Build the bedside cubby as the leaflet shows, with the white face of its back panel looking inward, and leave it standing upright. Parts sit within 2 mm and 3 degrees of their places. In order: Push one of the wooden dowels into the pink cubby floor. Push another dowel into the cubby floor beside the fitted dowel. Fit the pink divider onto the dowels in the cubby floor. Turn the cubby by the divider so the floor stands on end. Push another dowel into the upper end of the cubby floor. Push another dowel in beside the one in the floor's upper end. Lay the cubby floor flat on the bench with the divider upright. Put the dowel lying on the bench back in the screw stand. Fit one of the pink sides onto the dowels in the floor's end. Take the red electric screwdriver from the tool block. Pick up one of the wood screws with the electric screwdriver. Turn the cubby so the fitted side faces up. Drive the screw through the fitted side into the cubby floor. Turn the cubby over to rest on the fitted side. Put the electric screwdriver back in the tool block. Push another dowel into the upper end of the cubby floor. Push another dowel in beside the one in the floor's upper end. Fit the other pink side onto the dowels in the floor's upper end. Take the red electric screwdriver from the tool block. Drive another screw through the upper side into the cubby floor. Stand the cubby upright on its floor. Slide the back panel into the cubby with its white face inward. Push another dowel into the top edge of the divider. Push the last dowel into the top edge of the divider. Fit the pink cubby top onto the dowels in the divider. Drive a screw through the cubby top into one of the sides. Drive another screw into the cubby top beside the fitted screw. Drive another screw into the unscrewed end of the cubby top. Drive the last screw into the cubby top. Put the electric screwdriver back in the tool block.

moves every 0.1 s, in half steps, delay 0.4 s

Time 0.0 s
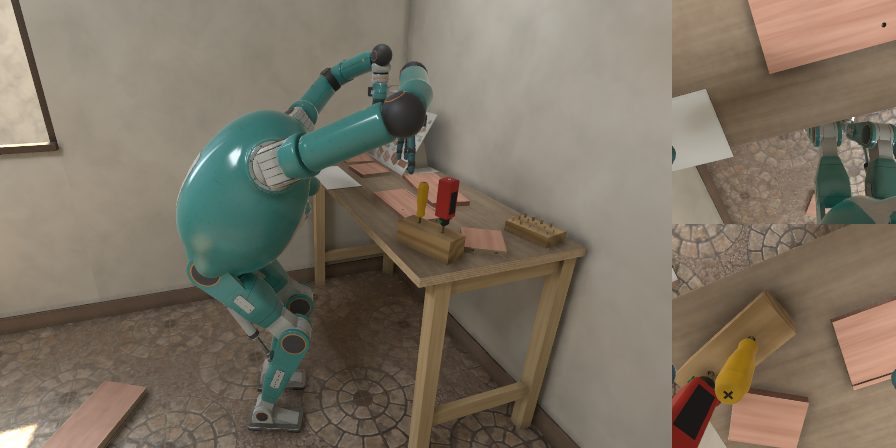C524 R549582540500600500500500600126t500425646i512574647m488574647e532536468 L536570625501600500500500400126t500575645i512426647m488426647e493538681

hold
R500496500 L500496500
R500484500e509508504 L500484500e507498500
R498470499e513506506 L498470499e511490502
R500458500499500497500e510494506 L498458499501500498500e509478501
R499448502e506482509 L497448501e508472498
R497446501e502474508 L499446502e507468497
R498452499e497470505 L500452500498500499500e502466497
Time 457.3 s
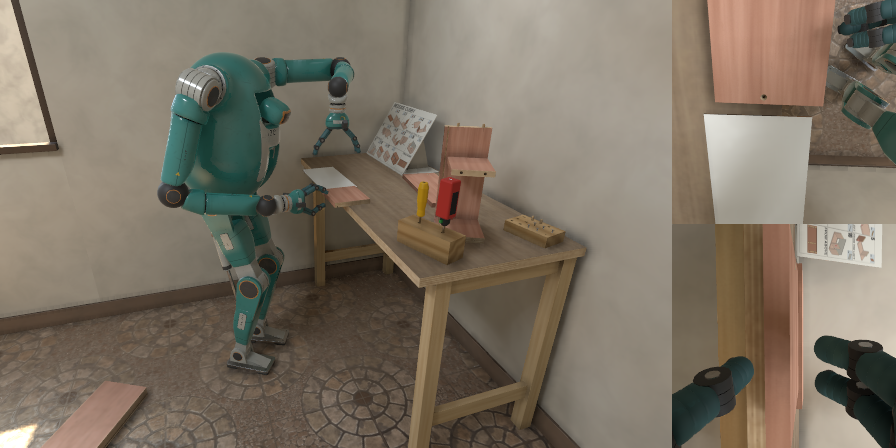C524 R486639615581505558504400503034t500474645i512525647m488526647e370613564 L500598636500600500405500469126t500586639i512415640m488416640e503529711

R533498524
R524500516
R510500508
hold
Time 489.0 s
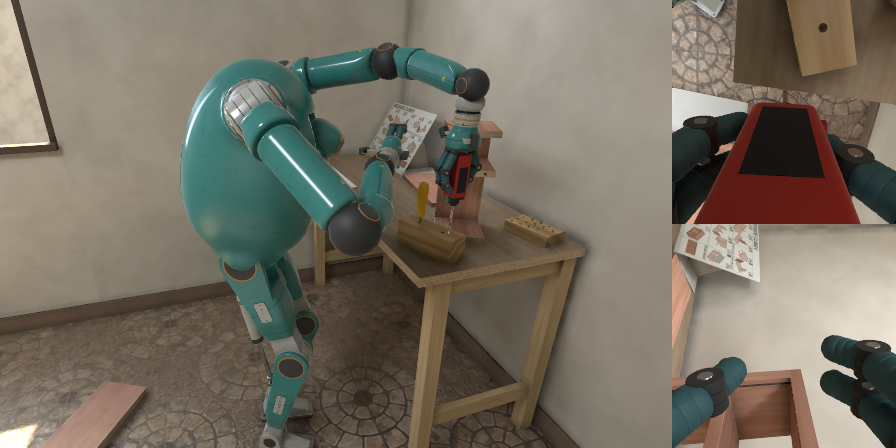C524 R543566536538492592496400493044t500469646i512530647m488529647e499575410 L570581486497600501594503534035t500525644i512474646m488474646e535514550

B507522419
B507521421
B507520423
B506519427
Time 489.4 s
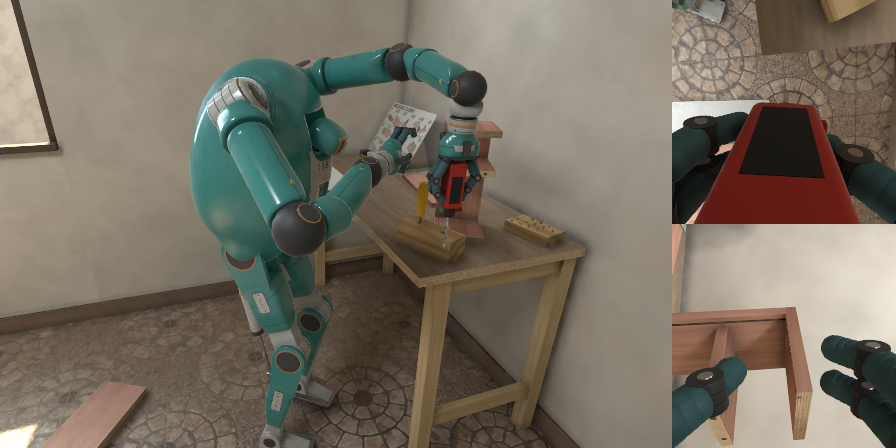C524 R547566521562492578494400494044t500469646i512530647m488529647e474575412 L559581466497600501600503507035t500525644i512474646m488474646e543514539

B506519431
B506517436
B505515442
B504514449
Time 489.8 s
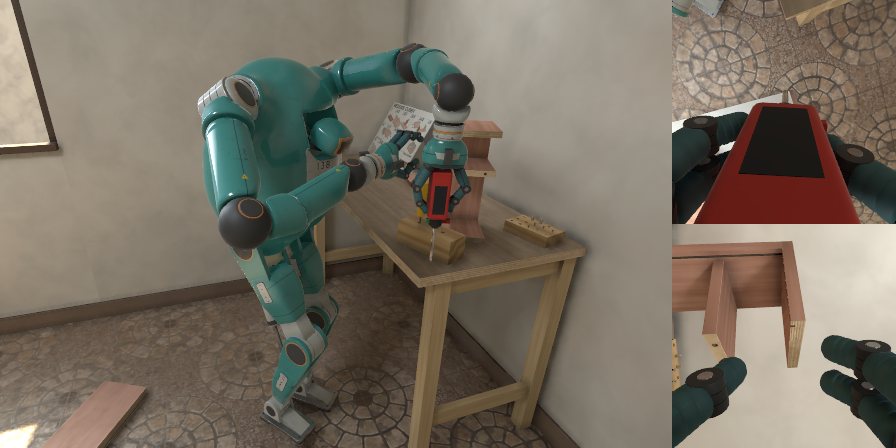C524 R548566508578492562493400495044t500469646i512530647m488529647e451575418 L546581451498600502599503484035t500525644i512474646m488474646e548514526

B503512457
Lt500456474i500540480 B502509465
B502507474
B501505483
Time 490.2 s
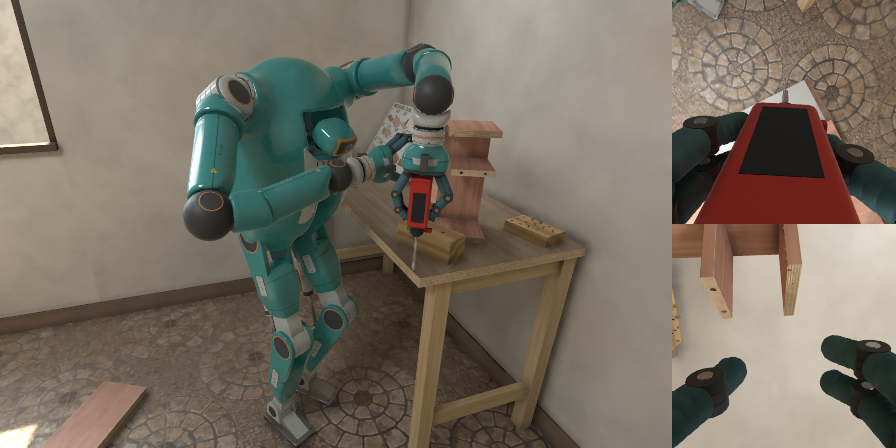C524 R546566498588492548492400497044t500469646i512530647m488529647e435575427 L535581443498600502594502467035t500525644i512474646m488474646e549514516

hold
hold
hold
hold
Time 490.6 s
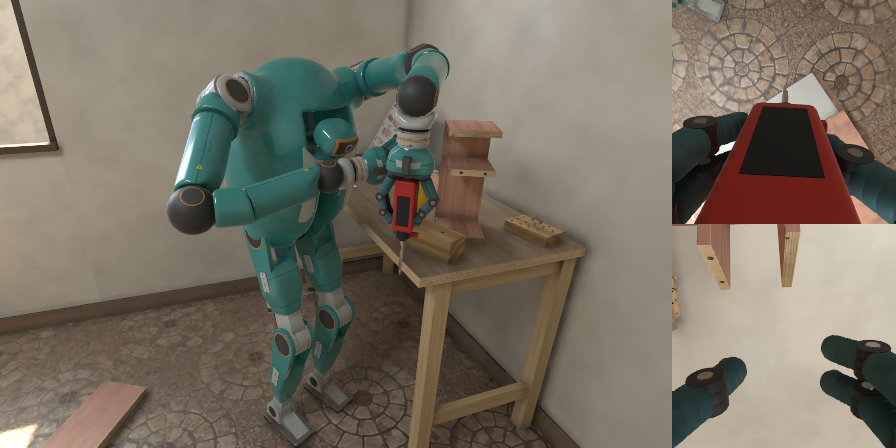C524 R545566495591492541492400497044t500469646i512530647m488529647e428575432 L530581440498600502592503460035t500525644i512474646m488474646e549514511

hold
L529500522501484501500
L560502544503468500500
L583504561504460498500
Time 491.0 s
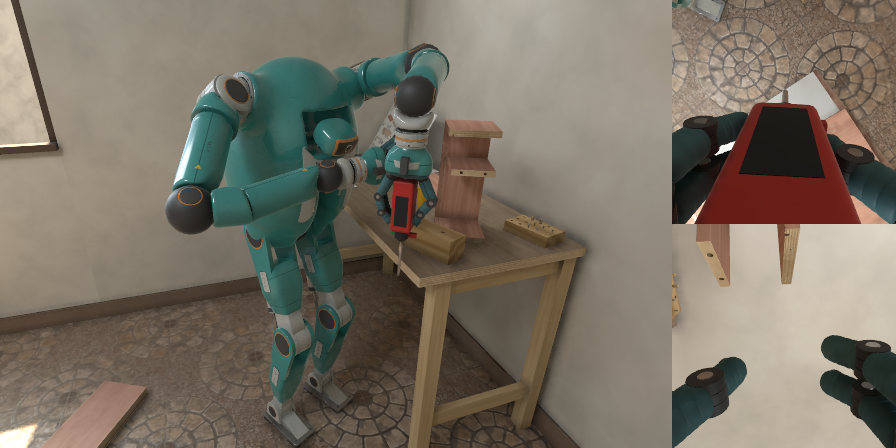C524 R545566495591492541492400497044t500469646i512530647m488529647e428575433 L530581440498600502592502461035t500525644i512474646m488474646e549514511

L591506567506454500500
L593506570506452500500
L593504570503452500500
L593504570503452500500
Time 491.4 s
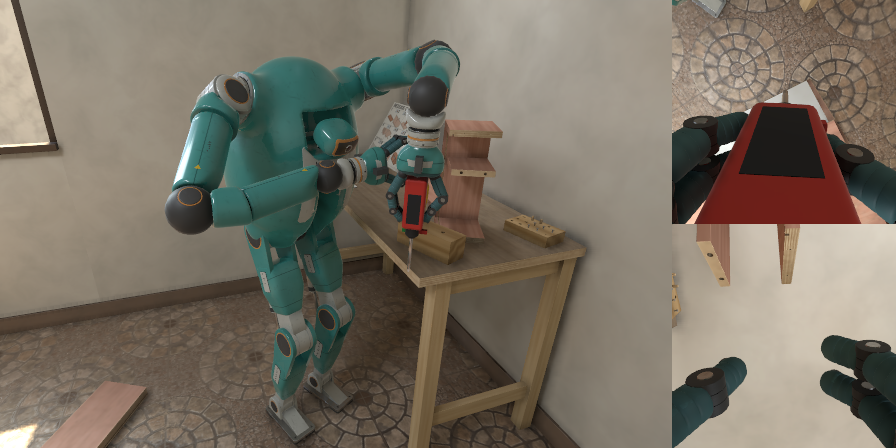C524 R545566495591492541492400497044t500469646i512530647m488529647e428575433 L541582448498600503598502479035t500525644i512474646m488474646e560511518

L593506570504450498500
L592506569504450498500
L593504570503452500500
L592504572501452499500
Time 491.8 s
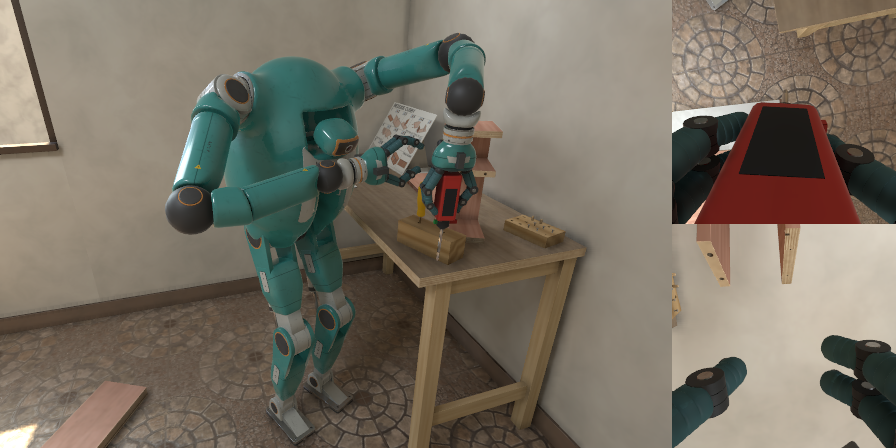C524 R545566495591492541492400497044t500469646i512530647m488529647e428575433 L562584463497600505599503516035t500526644i512474646m488474646e576508532

L592504572503452497500
L592504572503452497500
L589506572501452499500
L591506573500452497500e520496563
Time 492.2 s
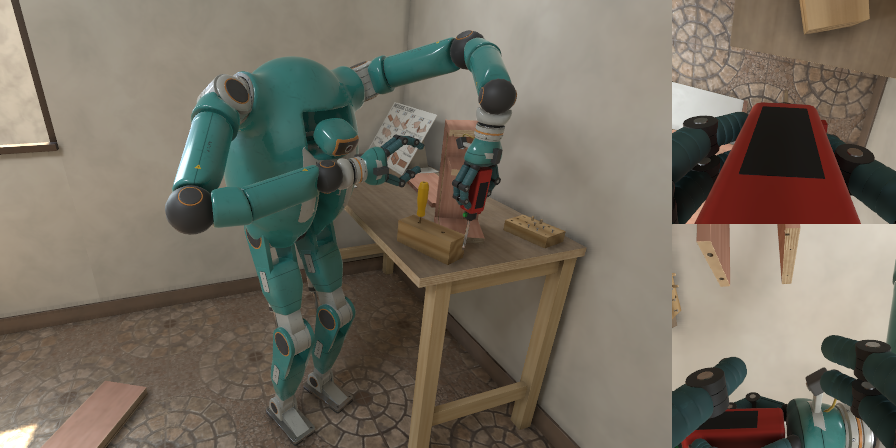C524 R545566495591492541492400497044t500469646i512530647m488529647e428575433 L583585479495600505586502552035t500525644i512474646m488474646e587506548

L592504572500452497500e515496559
L591502570500452497500
L588506573500452497500
L589504575500452494500
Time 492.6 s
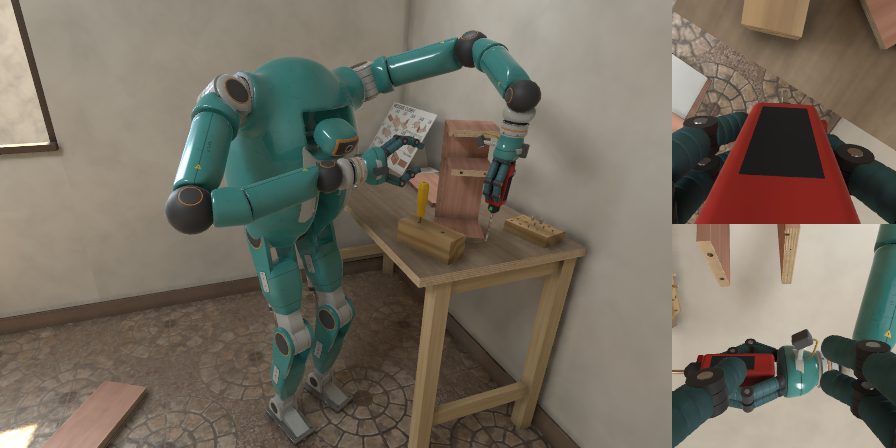C524 R545566495591492541492400497044t500469646i512530647m488529647e428575433 L605587497495600504557500582035t500525644i512474646m488474646e592506562

L589504575500452494500
L588504573498452496500
L585504570498454496500
L575504564498460496500
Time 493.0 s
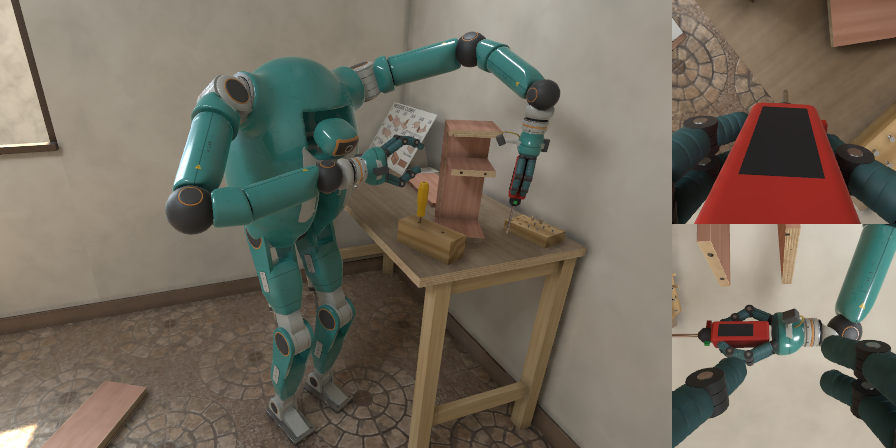C524 R545566495591492541492400497044t500469646i512530647m488529647e428575433 L623588511496600502528499596035t500525644i512474646m488474646e595507574

L565502554498464496500
L550502543500472497500
L537500530500480497500
L519498515
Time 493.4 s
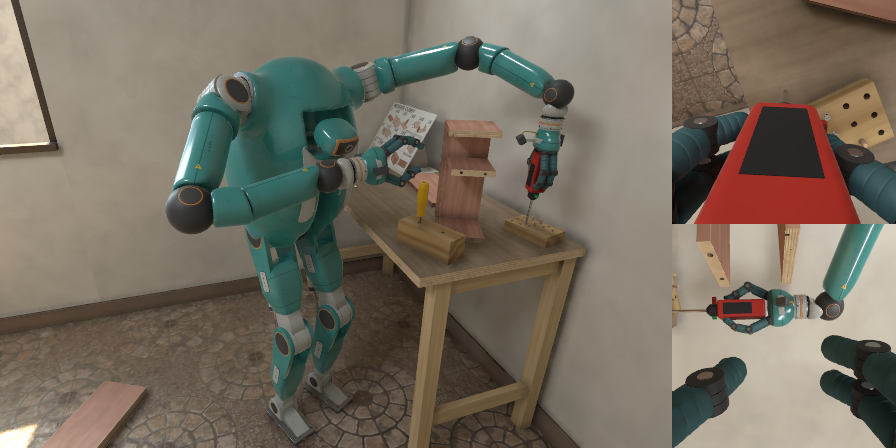C524 R545566495591492541492400497044t500469646i512530647m488529647e428575433 L641590526498600500494500600035t500525644i512474646m488474646e597510582

hold
hold
hold
L500498500500498500500
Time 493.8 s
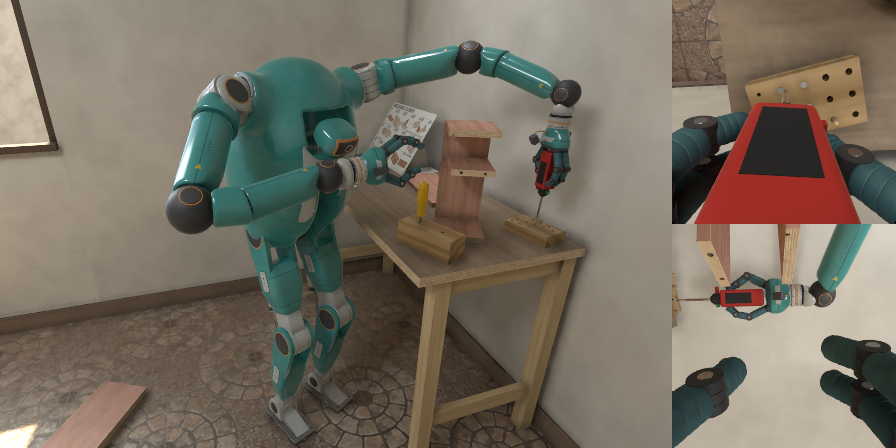C524 R545566495591492541492400497044t500469646i512530647m488529647e428575433 L650590533500600499478501598035t500525644i512474646m488474646e597513583

Lt500457475m500539481
L500498500500500500500
hold
L499500499
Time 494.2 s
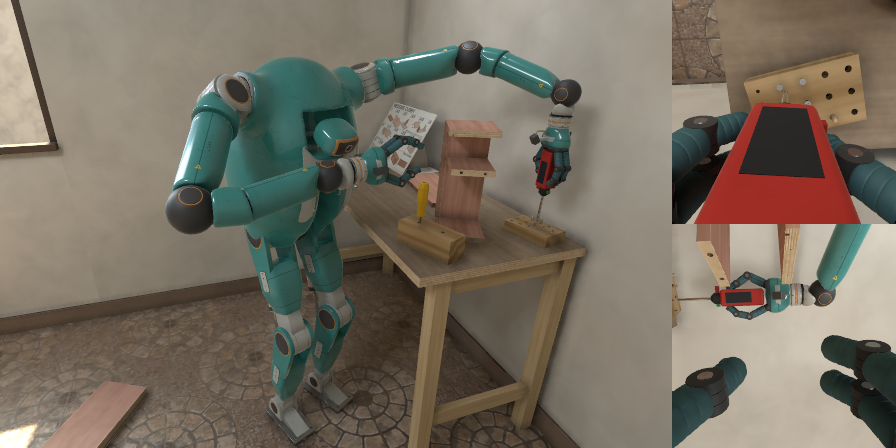C524 R545566495591492541492400497044t500469646i512530647m488529647e428575433 L650590533500600499478501597035t500525644i512474646m488474646e597513583

L500512494
L503522491497500500500
L501516493
hold
hold
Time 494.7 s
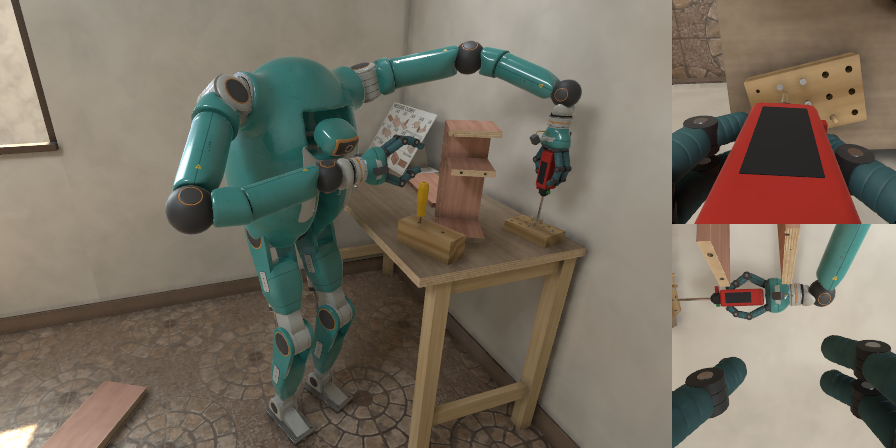C524 R545566495591492541492400497044t500469646i512530647m488529647e428575433 L650591532500600499478501597035t500526644i512474646m488474646e598513583

hold
hold
hold
L501502501
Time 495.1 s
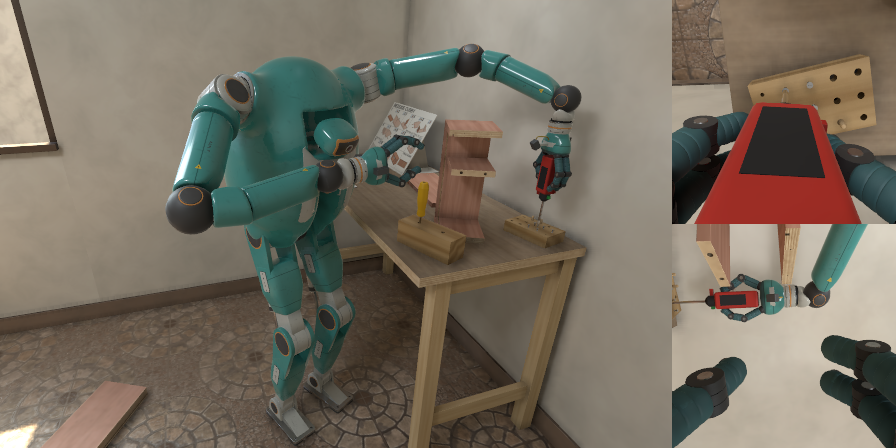C524 R545566495591492541492400497044t500469646i512530647m488529647e428575433 L650594531500600498478502597035t500526644i512474646m488474646e598515582

L501506501
L500508500
L500508500
L499508501
hold
L500506503
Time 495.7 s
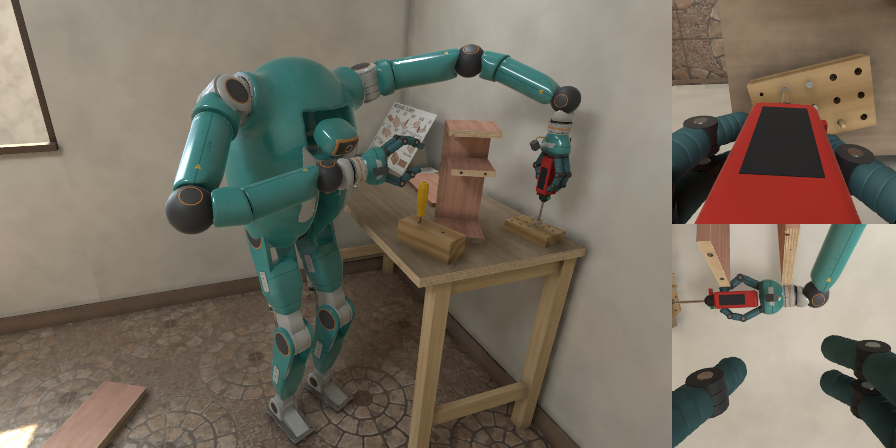C524 R545566495591492541492400497044t500469646i512530647m488529647e428575433 L650595531500600498478502597035t500526644i512474646m488474646e598515582

L500504503
hold
hold
hold
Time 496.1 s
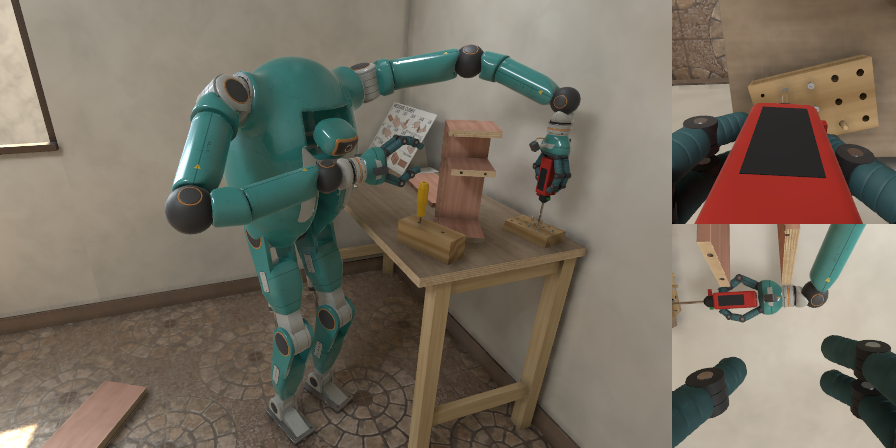C524 R545566495591492541492400497044t500469646i512530647m488529647e428575433 L650595531500600497478503597035t500526644i512474646m488474646e598515582

hold
hold
hold
hold
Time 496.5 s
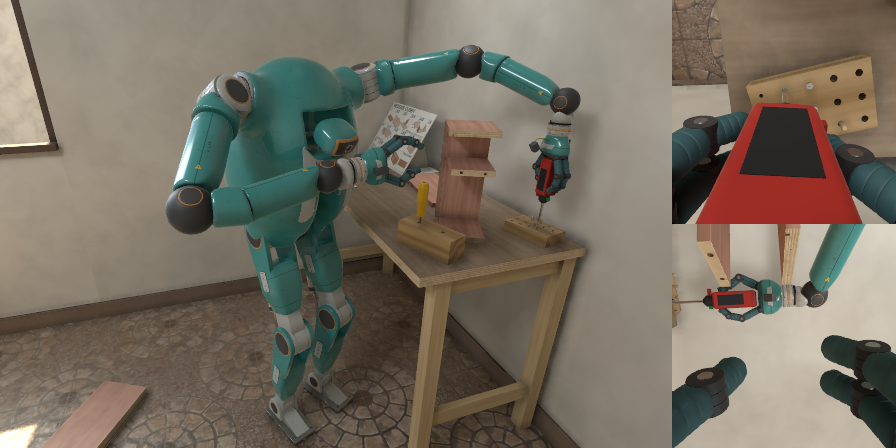C524 R545566495591492541492400497044t500469646i512530647m488529647e428575433 L650595532500600498478502597035t500526644i512474646m488474646e598515582

hold
hold
hold
hold
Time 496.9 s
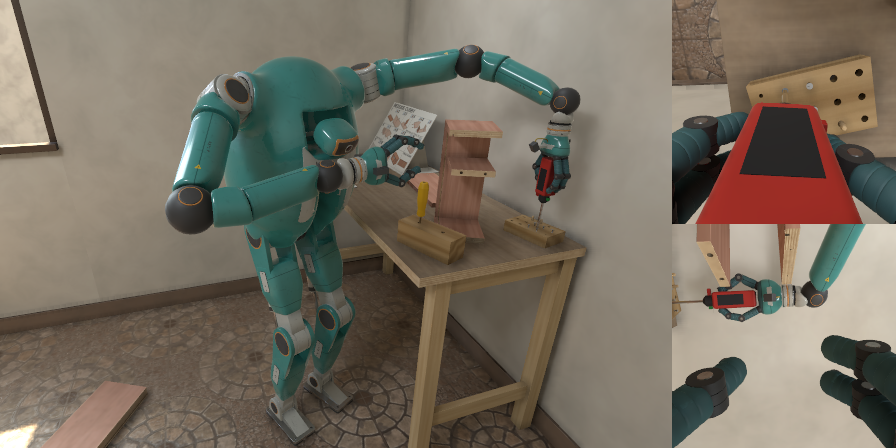C524 R545566495591492541492400497044t500469646i512530647m488529647e428575433 L650595532500600498478502597035t500526644i512474646m488474646e598515582

hold
hold
L501476499
L501450499
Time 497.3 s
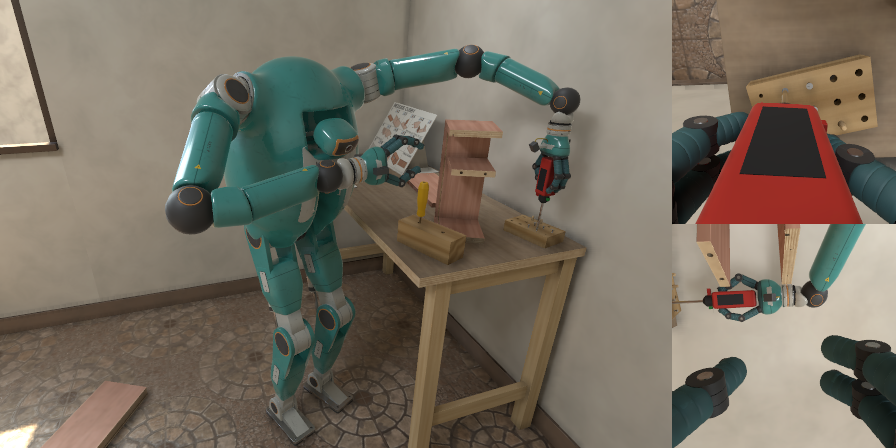C524 R545566495591492541492400497044t500469646i512530647m488529647e428575433 L650595532500600498478502597035t500526644i512474646m488474646e598515582

L497432494499502499500
L487428485500504500500
L471420467500510500500
L456412447501516501500
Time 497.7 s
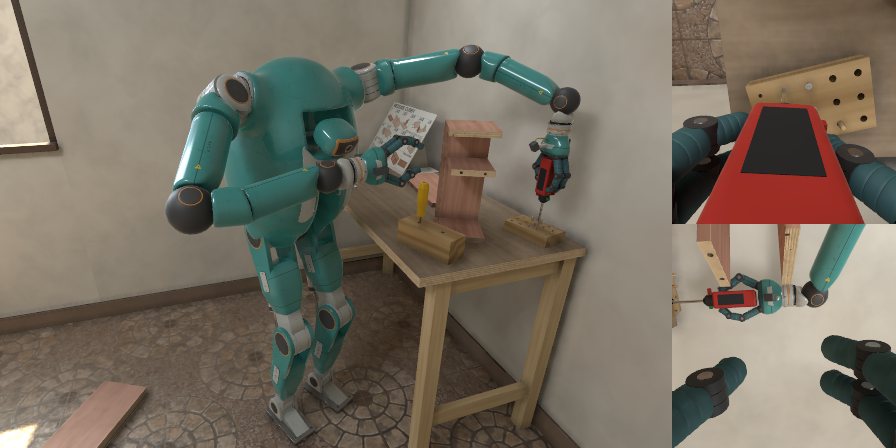C524 R545566495591492541492400497044t500469646i512530647m488529647e428575433 L650591532500600498478502597035t500526644i512474646m488474646e598513583

L451408439501518501500
L449410437500518500500
L452420446500518500500
L459432456500514500500
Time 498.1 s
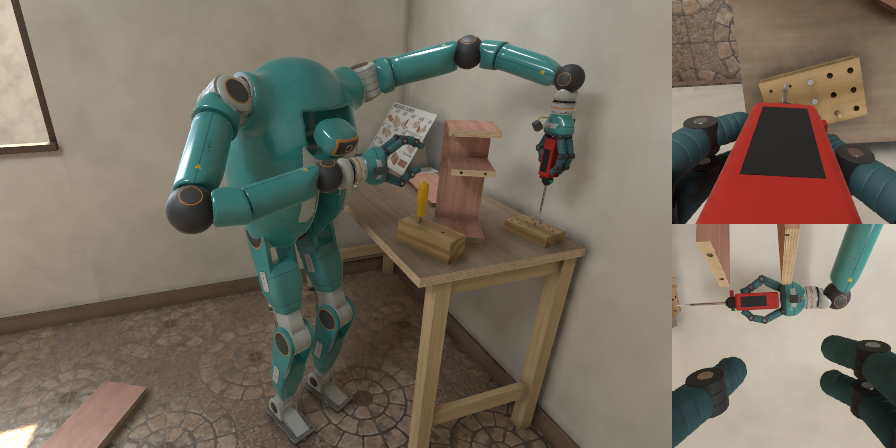C524 R545566495591492541492400497044t500469646i512530647m488529647e428575433 L645573525500600498485502599035t500526644i512474646m488474646e595505582

L468446464500510500500
L478460474500508500500
L488478486
hold
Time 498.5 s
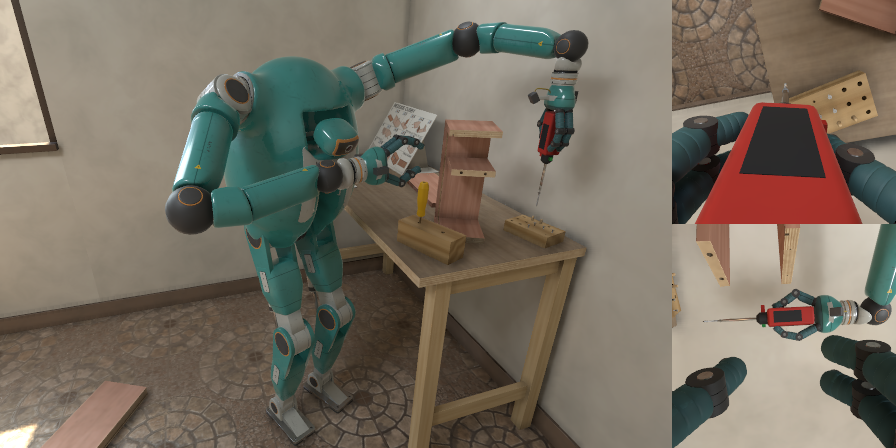C524 R545566495591492541492400497044t500469646i512530647m488529647e428575433 L635558514500600498497502600035t500526644i512474646m488474646e592498576

hold
B500500501
B499501508
B497504521
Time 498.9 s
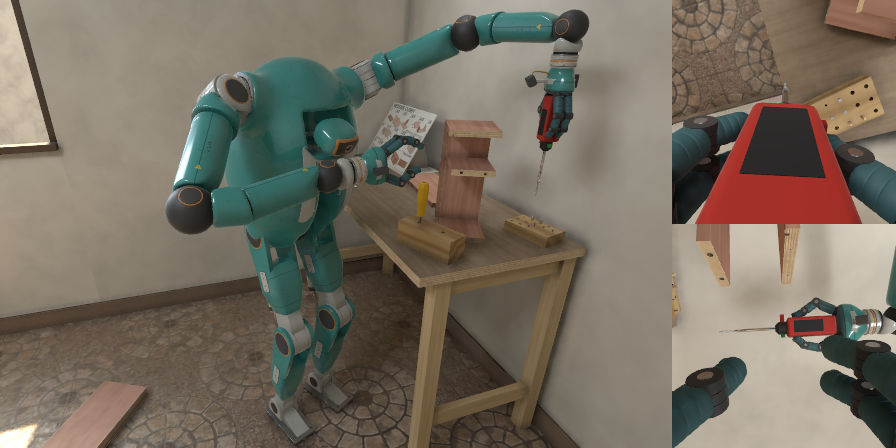C524 R545566495591492541492400497044t500469646i512530647m488529647e428575433 L631551510500600498501502600035t500526644i512474646m488474646e591496574

B496508535
L501498504 B494511548
B492512559
B491513566
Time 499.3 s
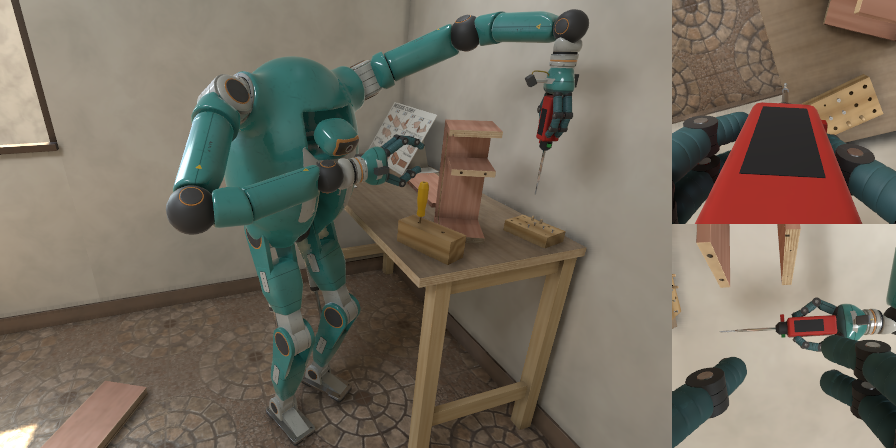C524 R547566497589492544492400497044t500469646i512530647m488529647e431575432 L632551514500600498498502600035t500526644i512474646m488474646e590496578

B491514570
Lt500457476i500541479 B491515571
B491514570
B492513564
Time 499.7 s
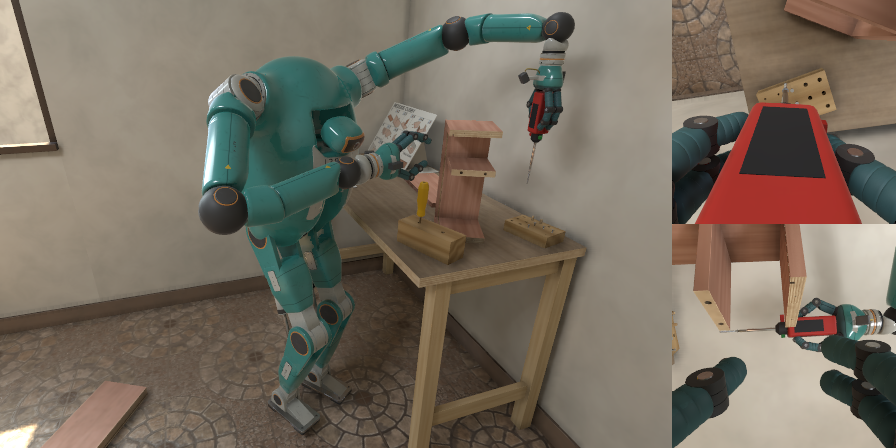C524 R555566514582492556493400496044t500469646i512530647m488529647e453575433 L637551544500600498484502599035t500526644i512474646m488474646e585496604

B493512555
B494509544
B496506531
B498503517
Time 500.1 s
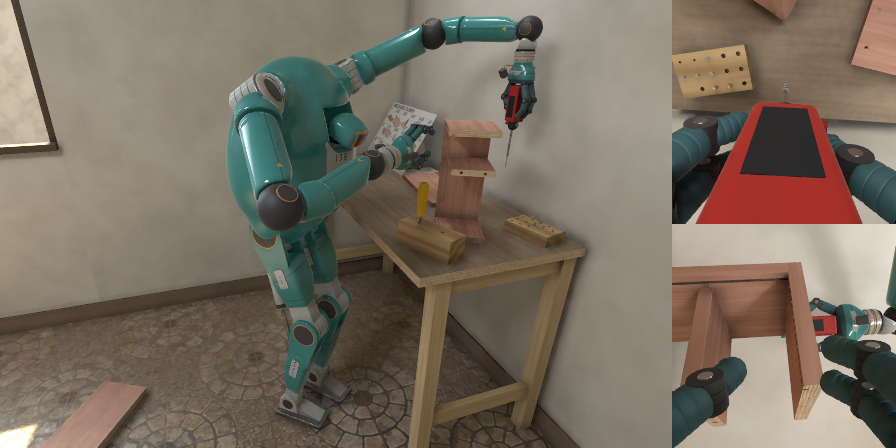C524 R561566540568492573494400494044t500469646i512530647m488529647e479575439 L636551586500600498463502593035t500526644i512474646m488474646e572496633

hold
hold
hold
hold
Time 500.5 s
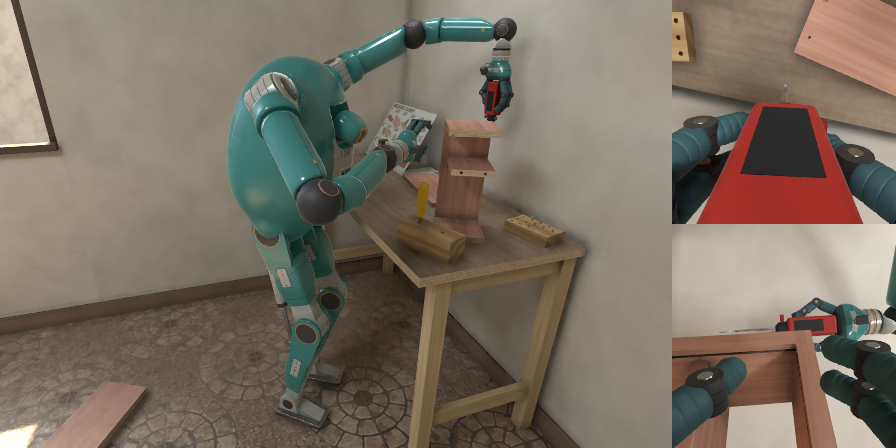C524 R562566555559492580495400494044t500469646i512530647m488529647e491575444 L630551610501600498452502588035t500526644i512474646m488474646e564496647

hold
hold
hold
hold
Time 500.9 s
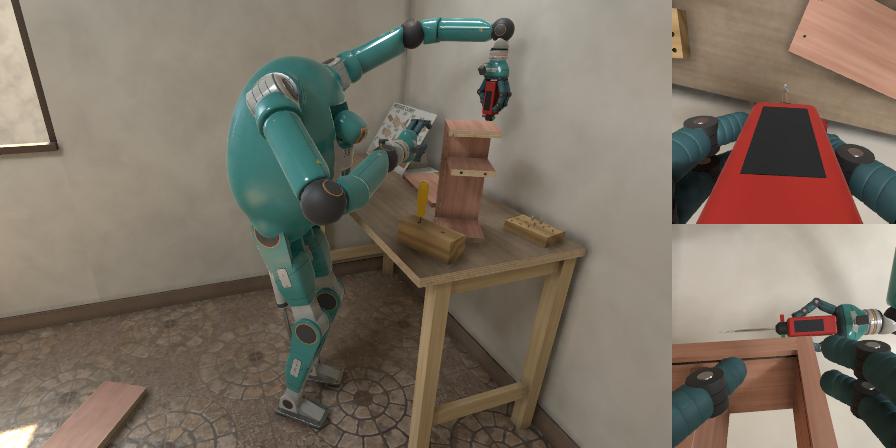C524 R562566555559492581495400494044t500469646i512530647m488529647e490575443 L630551610501600498452502588035t500526644i512474646m488474646e564496646

hold
R501498504
R505496509498502499500
R508494512496502499500e529474500
R508490514493502498500e537462497
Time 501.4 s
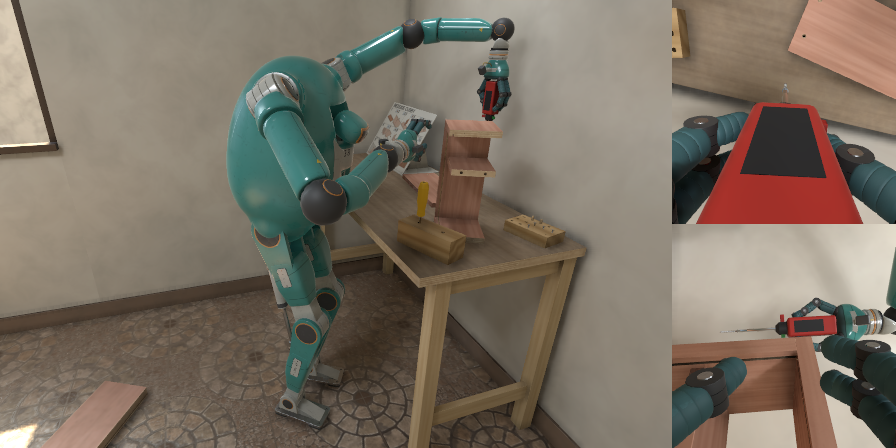C524 R562566555559492581495400494044t500469646i512530647m488529647e491575443 L630551610501600498452502588035t500526644i512474646m488474646e564496646

R510488514494504495500e540458500
R511484515494504495500e544454501
R513476515496504493500e547444504
R513470515497504490500e550436506
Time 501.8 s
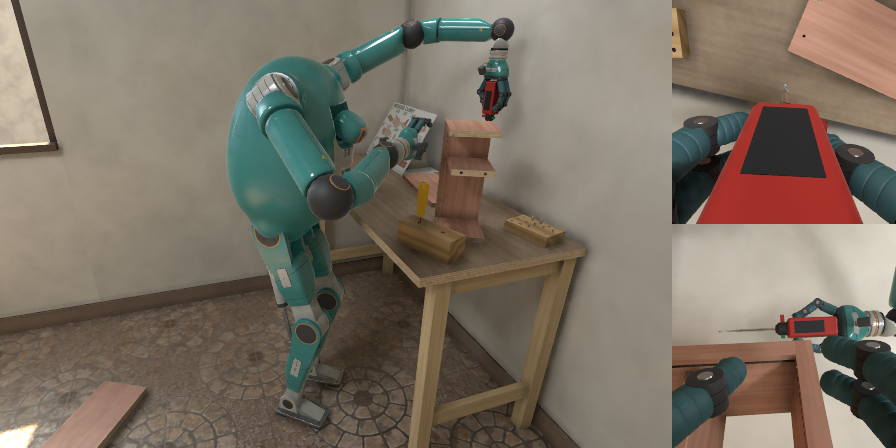C524 R564564558560494580493400497044t500469646i512530647m488529647e496571444 L630551610501600498452502588035t500526644i512474646m488474646e564496646

R511462515498506488500e548428508
R508456512500506487500e547424511
R505448511504502484500e543416512
R500446508507500481500e538414516
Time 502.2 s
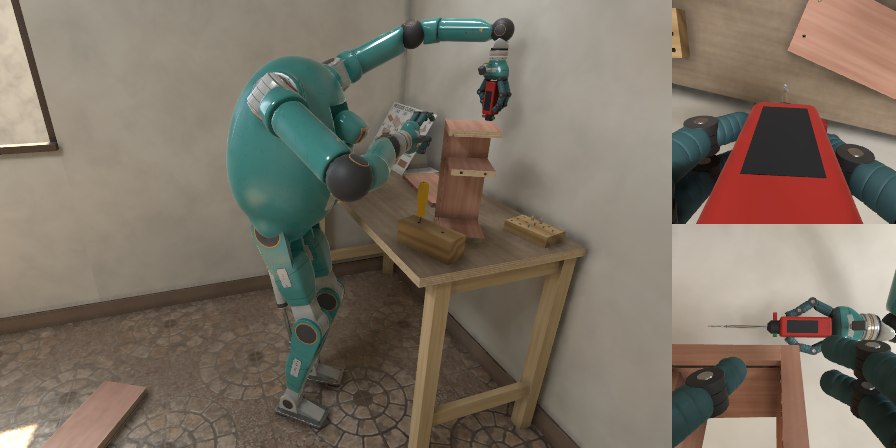C524 R566560561561492579488401500044t500469646i512530647m488529647e506559444 L630551610501600498452502588035t500526644i512474646m488474646e564496646

R494436508509498481500e530412518
R488434508511494480500e525412520
R481436506511492480500e518414519
R476438505511490482500e512418519
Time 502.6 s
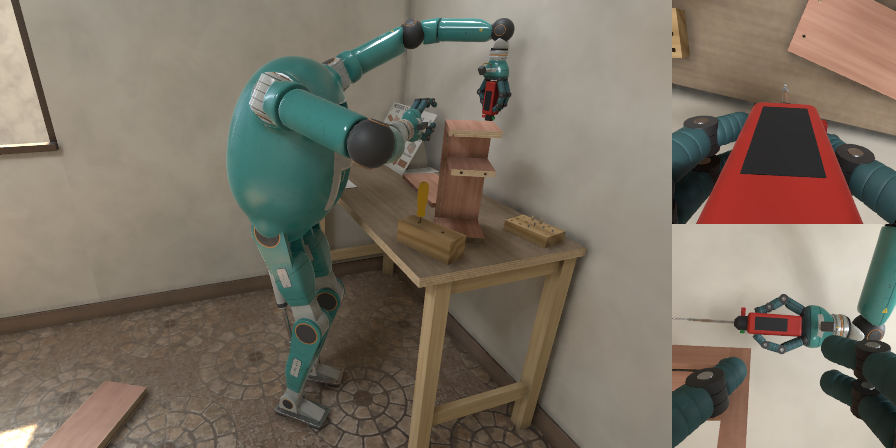C524 R567547564561481577474403497044t500469646i512530647m488529647e516542447 L630551610501600498452502588035t500526644i512474646m488474646e564496646

R474440504511488482500e506424521
R471446502510486484500e504430520
R471452500509486487500e499440517
R473460500509486489500e496450516
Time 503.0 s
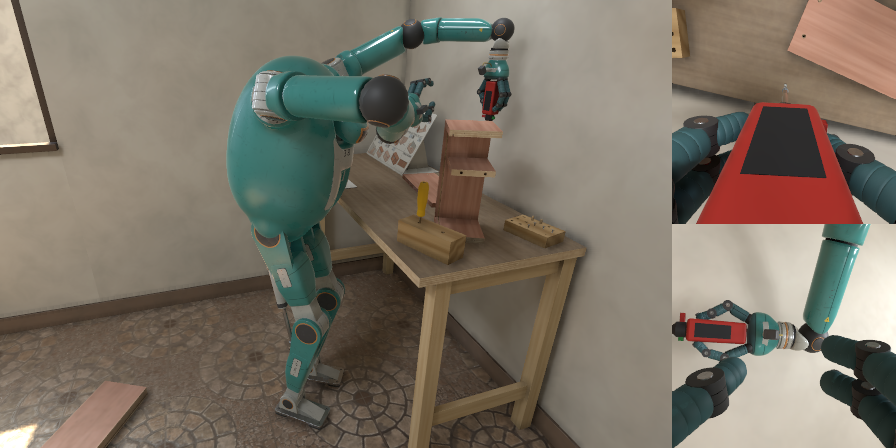C524 R564535565554469578463408489044t500469646i512530647m488529647e520523452 L630551610501600498452502588035t500526644i512474646m488474646e564496646

R475464499507488489500e496456514
R479476500504490493500e497468511
R485486500503492497500e498480507
R492490500501496498500
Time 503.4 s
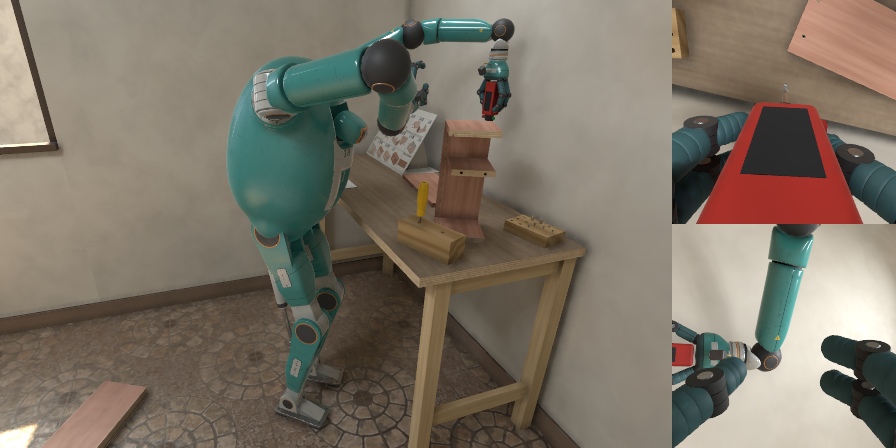C524 R557524565541458581455413478044t500469646i512530647m488529647e519509455 L630551610501600498452502588035t500526644i512474646m488474646e564496646

hold
hold
hold
R500498500
